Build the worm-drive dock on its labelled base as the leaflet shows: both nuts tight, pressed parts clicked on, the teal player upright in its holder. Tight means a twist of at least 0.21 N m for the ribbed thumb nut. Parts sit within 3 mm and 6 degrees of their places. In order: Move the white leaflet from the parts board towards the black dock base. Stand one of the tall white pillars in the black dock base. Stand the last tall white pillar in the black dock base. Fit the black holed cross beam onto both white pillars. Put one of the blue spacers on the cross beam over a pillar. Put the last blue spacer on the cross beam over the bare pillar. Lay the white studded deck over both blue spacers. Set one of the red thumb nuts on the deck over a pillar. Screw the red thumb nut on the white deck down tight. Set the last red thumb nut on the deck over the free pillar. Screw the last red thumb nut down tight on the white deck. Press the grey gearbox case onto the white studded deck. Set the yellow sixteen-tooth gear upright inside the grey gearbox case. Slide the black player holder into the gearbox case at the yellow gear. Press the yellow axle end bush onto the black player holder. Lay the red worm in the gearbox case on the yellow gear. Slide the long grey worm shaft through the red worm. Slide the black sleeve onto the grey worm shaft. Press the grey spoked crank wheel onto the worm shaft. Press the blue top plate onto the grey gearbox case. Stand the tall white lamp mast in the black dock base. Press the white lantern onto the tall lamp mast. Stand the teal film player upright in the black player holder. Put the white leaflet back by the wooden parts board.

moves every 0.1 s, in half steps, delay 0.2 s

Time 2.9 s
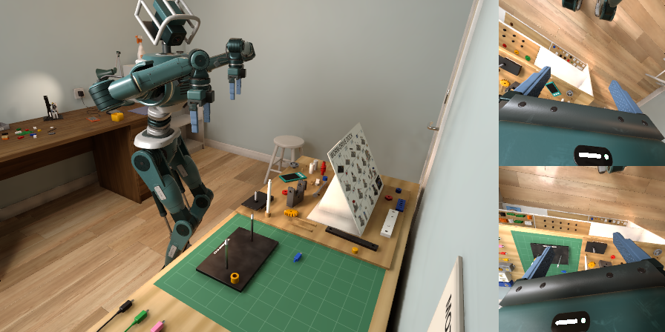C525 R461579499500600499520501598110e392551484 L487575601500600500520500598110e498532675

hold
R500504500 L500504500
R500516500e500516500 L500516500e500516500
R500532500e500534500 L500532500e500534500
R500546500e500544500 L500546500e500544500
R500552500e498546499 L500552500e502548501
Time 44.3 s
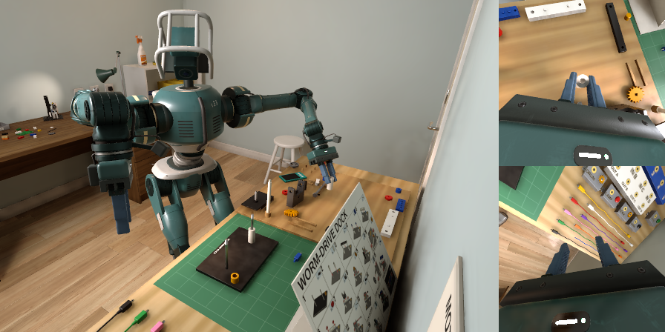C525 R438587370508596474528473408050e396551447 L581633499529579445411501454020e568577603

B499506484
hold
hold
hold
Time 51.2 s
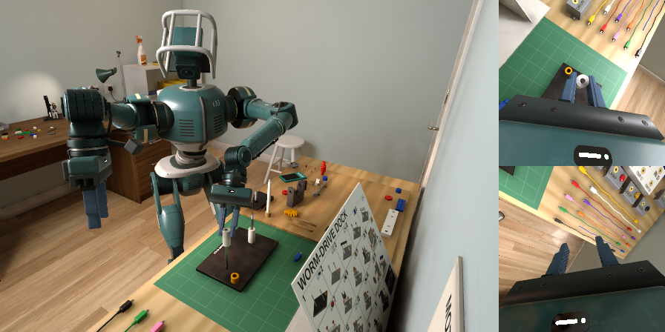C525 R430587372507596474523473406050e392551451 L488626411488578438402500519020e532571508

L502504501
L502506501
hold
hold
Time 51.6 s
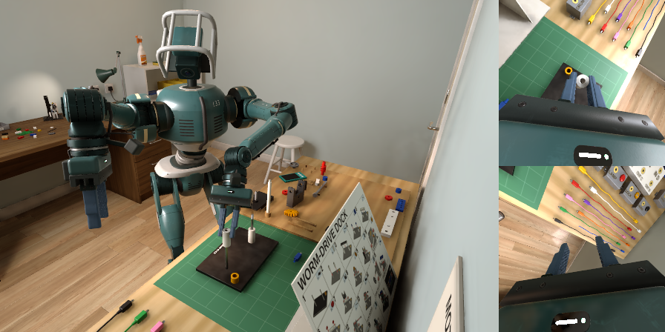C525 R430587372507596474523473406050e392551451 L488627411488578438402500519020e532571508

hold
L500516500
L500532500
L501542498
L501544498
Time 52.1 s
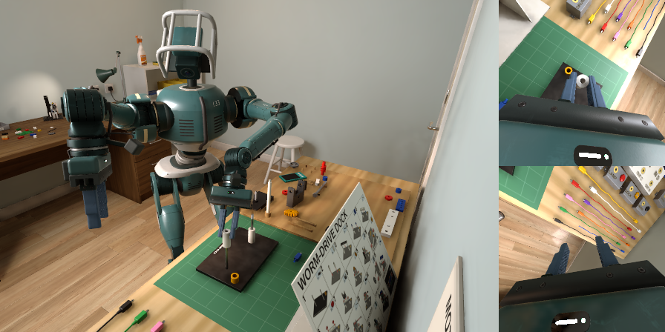C525 R430587372507596474523473406050e392551451 L488628411488578438402500519020e532572508

L500546500
L500548500
L500546500
L500540500
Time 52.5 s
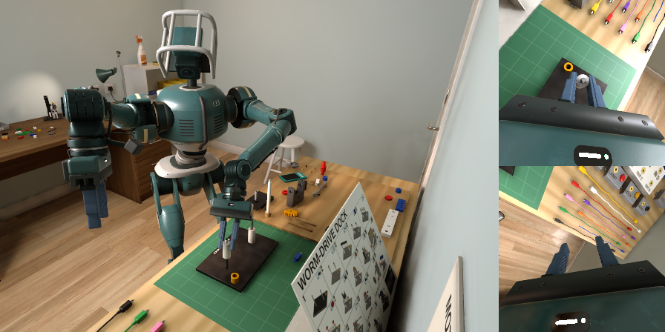C525 R430587372507596474523473406050e392551451 L488638411488578438402500519020e531577507

L500528500
L501516498
L500508500
hold
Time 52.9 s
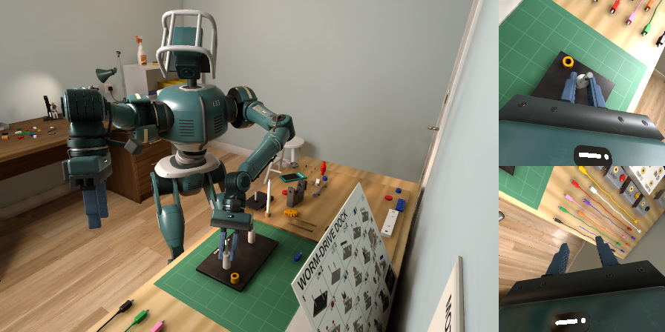C525 R430587372507596474523473406050e392551451 L488647410488578438402500519020e530582506

hold
hold
L500500500500500500516
hold
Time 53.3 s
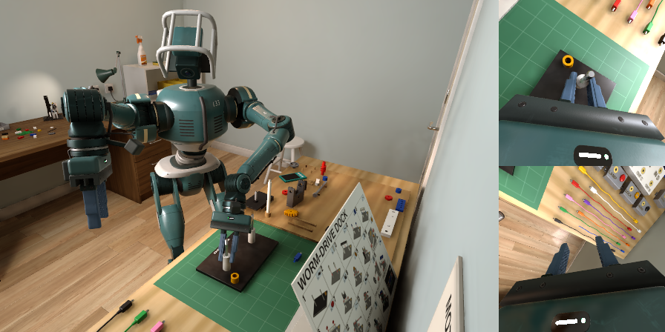C525 R430587372507596474523473406050e392551451 L488647410489578438402500519020e530583506

hold
hold
L501492503
L502476505
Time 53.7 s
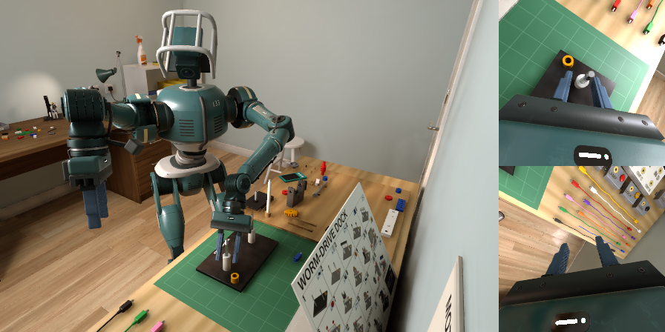C525 R430587372507596474523473406050e392551451 L488647410489578438402500519036e530583506

L502460510e511470505
L501452513e514462508
L503452514
L502460512
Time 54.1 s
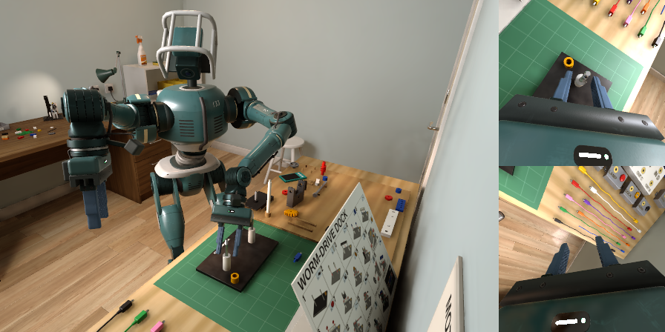C525 R430587372507596474523473406050e392551451 L488640412489578438402500519036e533577508

L501476507
L501490503
hold
hold
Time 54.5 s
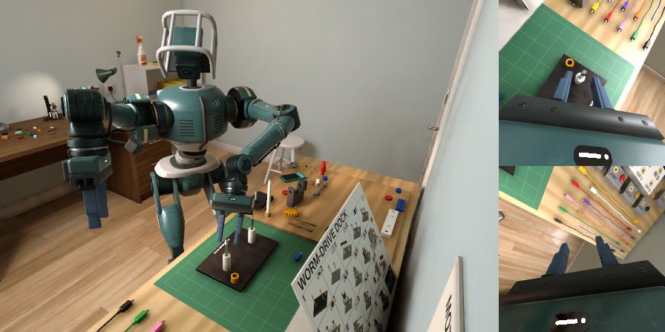C525 R430587372507596474523473406050e392551451 L489634414489578438402500518036e535573509

L501488518502494501508
L506474537504486502500
L518460560506478502500
L533454577509472504500
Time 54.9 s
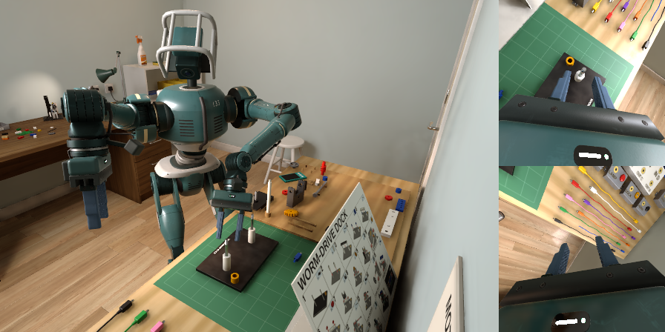C525 R430587372507596474523473406050e392551451 L489632417490578439401499515044e536572509

L553454581510470502500
L569462579510470502500e550454556
L582470574509472504500e550462560
L590476569509472504500
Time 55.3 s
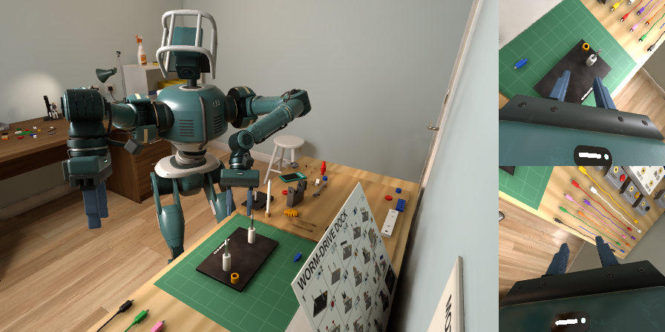C525 R430587372507596474523473406050e392551451 L500621435502582443400497492044e547559521

L595484562509474504500
L601490554507476503500
L606496547508476501500
L607504541508476501500e534502558
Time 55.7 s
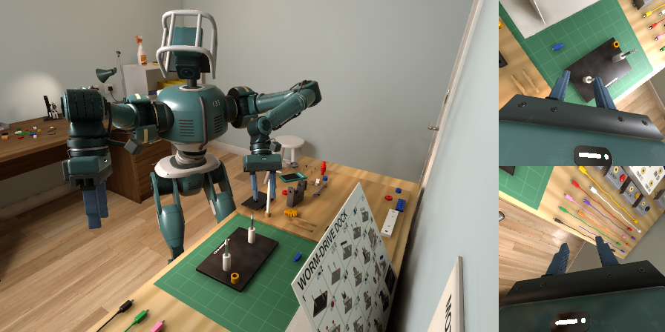C525 R430587372507596474523473406050e392551451 L520617449510585449404495472044e559556536

L608510533507476503500e528506551
L610514527507476503500e525512543
L611522521507476503500
L610528512507476503500
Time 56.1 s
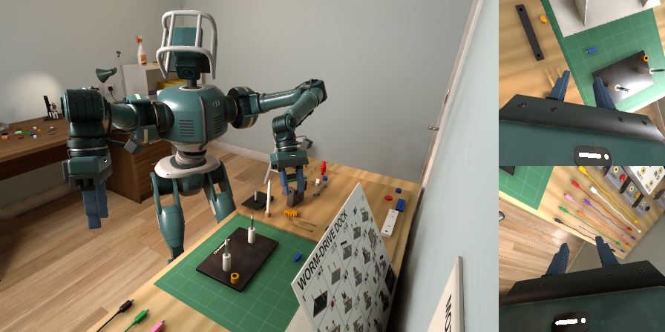C525 R430587372507596474523473406050e392551451 L541618456517588455410495457044e565557545

L608534502508474501500
L604540494508474501500
L598546485507474503500
L591554475507472503500
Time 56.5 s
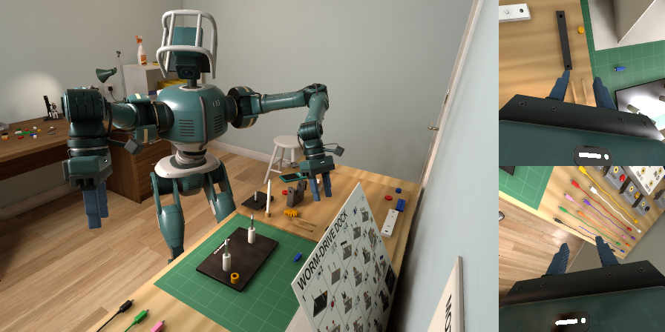C525 R430587372507596474523473406050e392551451 L565625458522591464420496440044e568562550

L578560464508472501500
L564560456506472501500
L541548459504478502500
L521534470504486502500
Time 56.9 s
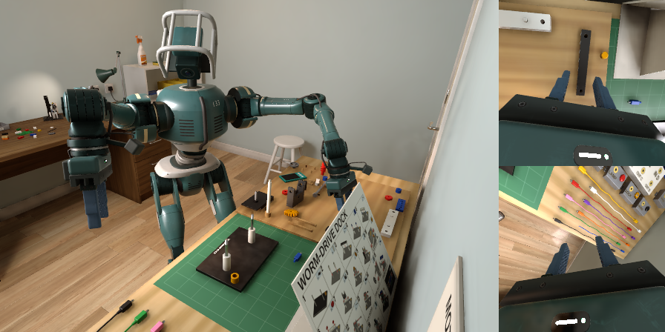C525 R430587372507596474523473406050e392551451 L586639451527593477436499423044e564572536

L509516484
hold
L501498498498498499500
hold
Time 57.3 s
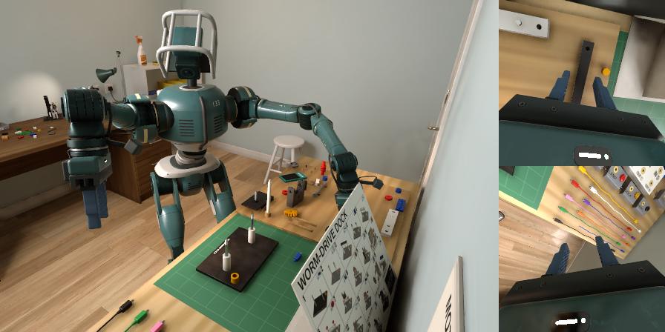C525 R430587372507596474523473406050e392551451 L589644447527594480441500419044e560576530

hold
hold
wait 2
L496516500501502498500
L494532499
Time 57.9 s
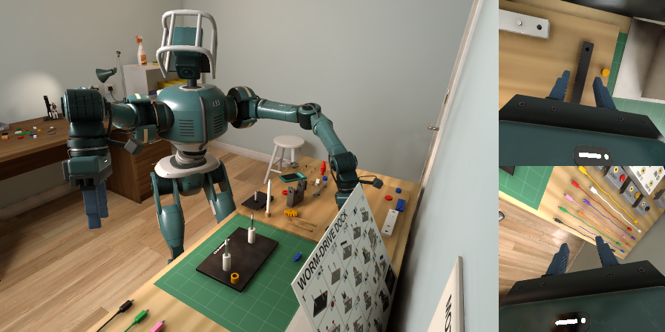C525 R430587372507596474523473406050e392551451 L589644447528594480442500418044e560576530

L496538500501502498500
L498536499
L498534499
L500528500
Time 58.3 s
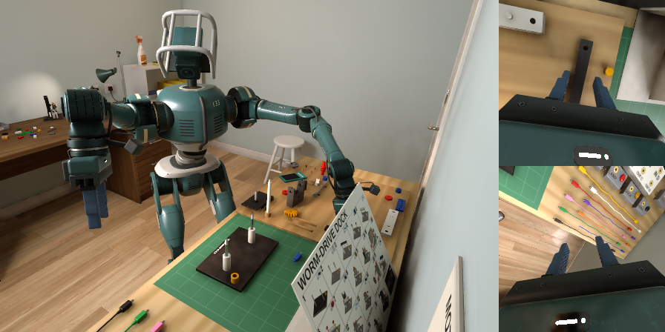C525 R430587372507596474523473406050e392551451 L588651447529594480441501419044e559580529

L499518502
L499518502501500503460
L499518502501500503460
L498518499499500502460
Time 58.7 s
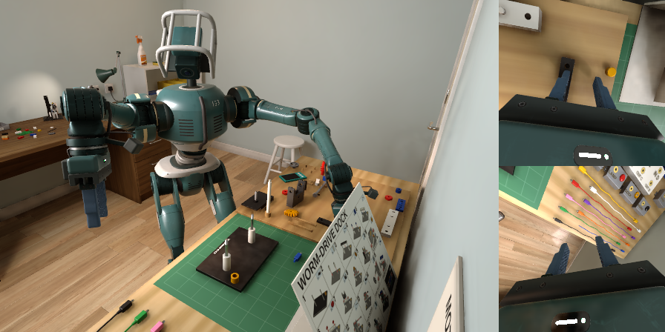C525 R429587372507596474523473406050e392551451 L588653447530593480441502419042e559581528

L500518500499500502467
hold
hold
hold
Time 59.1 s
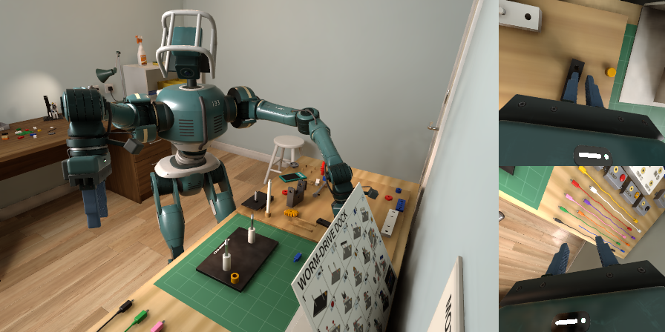C525 R429587372507596474523473406050e392551451 L588653446530593480441501419006e559581528

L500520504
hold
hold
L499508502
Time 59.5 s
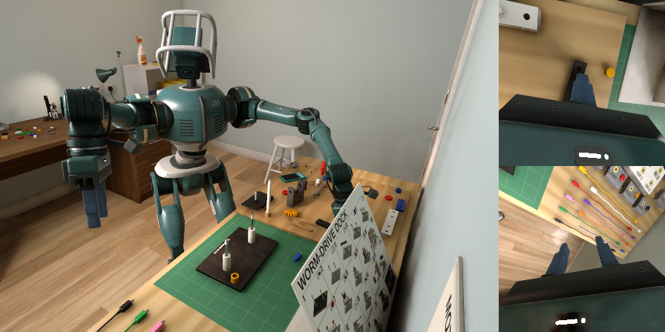C525 R429587372507596474523473406050e392551451 L588652446529593479441500419000e559581528

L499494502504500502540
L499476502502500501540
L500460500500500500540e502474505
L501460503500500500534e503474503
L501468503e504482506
